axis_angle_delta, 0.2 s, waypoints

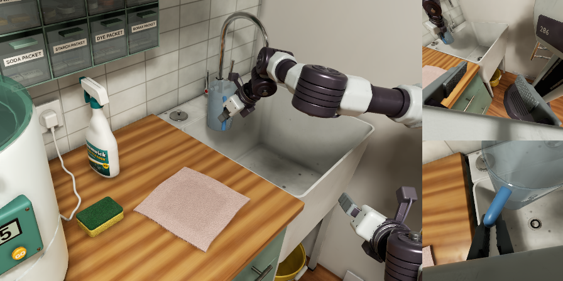R 576 -481 389, 42 -38 -82, -69 -72 -2, 13. L 329 46 502, -21 -86 -46, -85 39 -35, 104. Camera 715 572 1048, -8 -81 -58, -100 6 7

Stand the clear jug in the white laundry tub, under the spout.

right position: -3.3 -1.7 -4.7; rotation: -0.05 0.06 -1.00 7.0; gripper: 0.0
left position: 0.0 0.0 0.0; rotation: 0.42 -0.74 0.53 0.1
